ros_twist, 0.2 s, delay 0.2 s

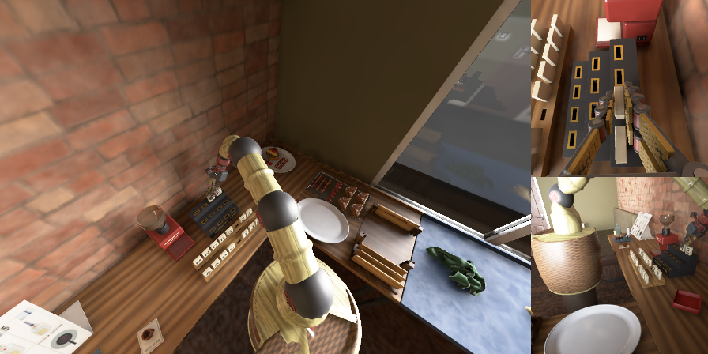R 720 43 172, -16 61 -78, 97 26 0, 13. Base. Camera 46 144 1045, 52 -39 -76, -60 -80 0

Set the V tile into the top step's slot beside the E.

twist: {linear: {x: 0.002, y: 0.001, z: -0.001}, angular: {x: 0.00, y: 0.00, z: 0.00}}
gripper: {position: 0.029}
cmd_vel: {linear: {x: 0.000, y: 0.000}, angular: {z: 0.00}}
